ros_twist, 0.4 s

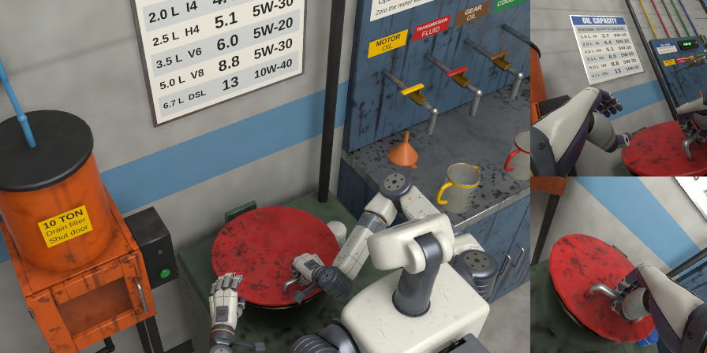R 458 15 944, 30 -1 -95, 95 1 30, 1, tips 16 35 124, 21 51 125, 4 50 125, -12 54 121, -27 52 109. L 425 226 1079, 59 -63 -51, -56 14 -82, 47, tips 15 -16 124, 21 -77 126, 4 -78 125, -12 -78 122, -27 -80 109. Camera -423 619 2435, 62 -35 -71, -50 -87 -1

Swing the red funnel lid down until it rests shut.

right_twist: {linear: {x: -0.004, y: -0.001, z: -0.030}, angular: {x: 0.01, y: -0.03, z: 0.01}}
right_gripper: {position: 0.000}
right_thumb: {thumb_x: 0.000, thumb_y: 0.000, thumb_z: 0.000}
right_index: {index_x: 0.000, index_y: 0.000, index_z: 0.000}
right_middle: {middle_x: 0.000, middle_y: 0.004, middle_z: 0.001}
right_ring: {ring_x: 0.000, ring_y: -0.003, ring_z: -0.003}
right_little: {little_x: 0.000, little_y: 0.000, little_z: 0.000}
left_twist: {linear: {x: 0.000, y: 0.000, z: 0.000}, angular: {x: 0.00, y: 0.00, z: 0.00}}
left_gripper: {position: 0.047}
left_thumb: {thumb_x: 0.000, thumb_y: 0.000, thumb_z: 0.000}
left_index: {index_x: 0.000, index_y: 0.000, index_z: 0.000}
left_middle: {middle_x: 0.000, middle_y: 0.000, middle_z: 0.000}
left_ring: {ring_x: 0.000, ring_y: 0.000, ring_z: 0.000}
left_little: {little_x: 0.000, little_y: 0.000, little_z: 0.000}
